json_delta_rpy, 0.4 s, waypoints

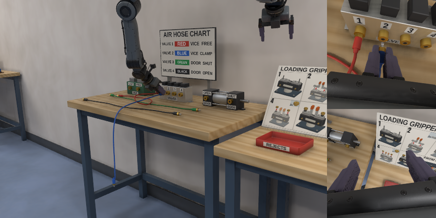R 274 -158 1206, 65 16 -75, 31 -95 6, 94. L 398 539 908, 75 -9 -65, -12 -99 0, 14. Base. Camera -1043 -644 1230, 76 62 -22, 62 -78 -4

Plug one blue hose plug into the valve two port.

{"right": {"position": {"x": 0.1, "y": 0.0, "z": 0.0}}, "left": {"position": {"x": 0.1, "y": 0.0, "z": 0.1}, "rotation": {"roll": 0.0, "pitch": -0.1, "yaw": -0.1}, "grip": 0.00}, "base": {"forward": 0.2, "left": 0.0, "turn_left": 0.0}}
